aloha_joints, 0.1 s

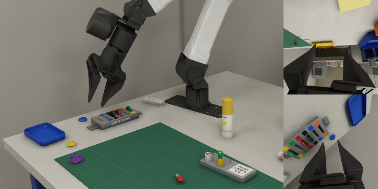R joints -36 -24 144 29 96 81, 300 -440 860, 36 -38 -85, 78 -38 49, 35. L joints -16 -30 132 42 67 -42, 316 333 925, 62 -22 -75, 49 86 15, 75. Camera 1028 450 1296, -66 -66 -35, -69 72 -5
[-0.278, -0.517, 2.300, 0.740, 1.174, -0.725, 1.00, -0.623, -0.418, 2.508, 0.514, 1.671, 1.418, 0.47]

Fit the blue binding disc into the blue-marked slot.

[-0.278, -0.517, 2.300, 0.740, 1.174, -0.725, 1.00, -0.732, -0.375, 2.507, 0.490, 1.506, 1.408, 0.47]
